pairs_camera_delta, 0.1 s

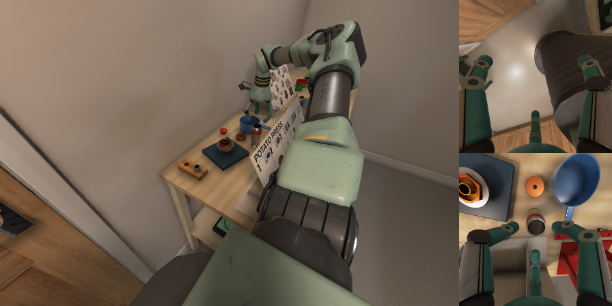R 123 -162 781, -1 69 72, 90 -31 31, 62, tips 0 -39 147, 34 19 146, -34 19 146. L -294 293 166, 0 75 66, 52 -56 64, 142, tips 0 82 147, 71 -41 147, -71 -41 147. Base. Head -59 41. Camera 552, 0 -75 -66

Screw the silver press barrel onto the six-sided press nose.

R: position x=+7 y=+9 z=+12 rotation rx=-5.1 ry=-2.3 rz=-2.7 grip=+1 thumb thumb_x=+0 thumb_y=+0 thumb_z=+0 index index_x=+0 index_y=+0 index_z=+0 middle middle_x=+0 middle_y=+1 middle_z=+0 | L: position x=+0 y=+0 z=+0 | base forward=+0 left=+0 turn_left=+0.0
